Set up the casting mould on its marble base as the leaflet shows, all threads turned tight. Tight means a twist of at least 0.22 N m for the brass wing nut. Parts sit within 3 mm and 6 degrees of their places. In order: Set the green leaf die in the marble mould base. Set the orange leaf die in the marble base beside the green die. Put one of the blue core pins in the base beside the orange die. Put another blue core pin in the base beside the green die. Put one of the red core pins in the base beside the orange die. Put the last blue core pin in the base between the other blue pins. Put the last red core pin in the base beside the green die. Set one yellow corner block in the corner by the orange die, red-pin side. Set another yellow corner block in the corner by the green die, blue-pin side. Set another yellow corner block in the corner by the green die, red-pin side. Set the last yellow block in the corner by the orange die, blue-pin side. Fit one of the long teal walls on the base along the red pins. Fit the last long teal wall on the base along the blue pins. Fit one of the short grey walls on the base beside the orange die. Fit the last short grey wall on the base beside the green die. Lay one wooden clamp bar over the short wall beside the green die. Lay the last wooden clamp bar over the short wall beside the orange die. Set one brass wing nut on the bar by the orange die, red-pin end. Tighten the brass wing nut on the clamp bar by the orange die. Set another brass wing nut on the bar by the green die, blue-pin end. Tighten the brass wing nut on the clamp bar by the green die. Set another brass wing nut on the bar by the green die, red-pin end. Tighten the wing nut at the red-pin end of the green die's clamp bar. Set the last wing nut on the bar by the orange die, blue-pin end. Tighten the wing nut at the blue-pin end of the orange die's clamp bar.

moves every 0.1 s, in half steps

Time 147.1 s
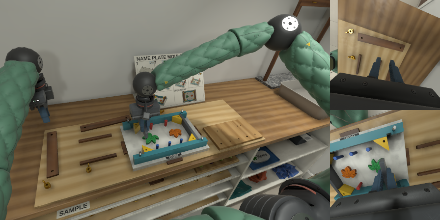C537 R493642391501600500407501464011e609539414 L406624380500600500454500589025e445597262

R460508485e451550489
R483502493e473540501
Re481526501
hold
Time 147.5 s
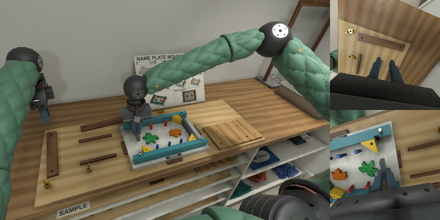C537 R487643389500600500407500463011e605544413 L406624380500600500454500589025e445597263

hold
hold
R502496501
hold
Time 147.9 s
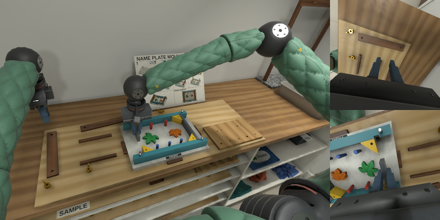C537 R487643389500600500407500463011e605543413 L406624380500600500454500589025e445597262

hold
hold
hold
R512496487
R522496473
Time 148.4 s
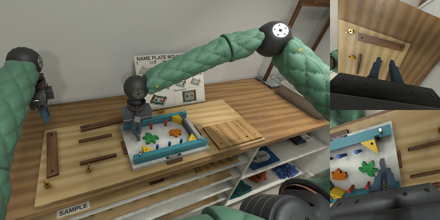C537 R488643388500600500407500463011e605543413 L406624380500600500454500589025e445597262

R532496459499498502500
R538496452
R535496455
R526498465
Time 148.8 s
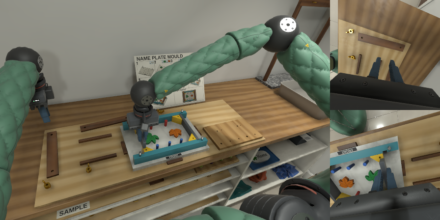C537 R495643379499600500407499463011e608538412 L406624380500600500454500589025e445597262

R513504481
R506510491
hold
R504500499500500500515
